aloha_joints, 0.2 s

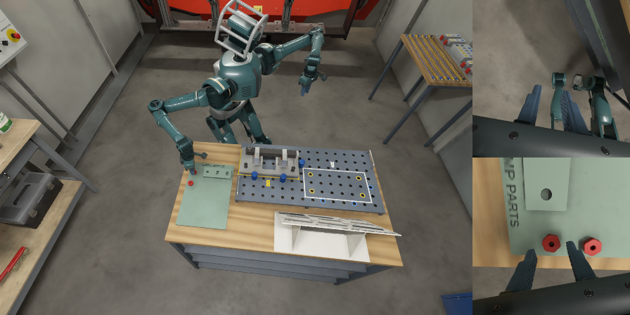R joints 99 132 -102 122 -98 89 -60, 154 -540 875, 0 0 -100, 78 -63 0, 45. L joints 119 58 -100 125 -69 94 59, 349 214 1028, 0 0 -100, -14 -99 0, 30. Torso joints 349. Base. Camera 792 -849 1915, -40 41 -82, 74 67 -3
[2.075, 1.006, -1.737, 2.174, -1.206, 1.637, 1.021, 0.27, 1.737, 2.302, -1.775, 2.132, -1.709, 1.560, -1.045, 0.41, 0.349, 0.000, 0.000, 0.000]

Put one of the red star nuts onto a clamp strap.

[2.075, 1.005, -1.737, 2.174, -1.206, 1.637, 1.021, 0.27, 1.735, 2.296, -1.803, 2.126, -1.723, 1.534, -1.041, 0.41, 0.349, 0.000, 0.000, 0.000]
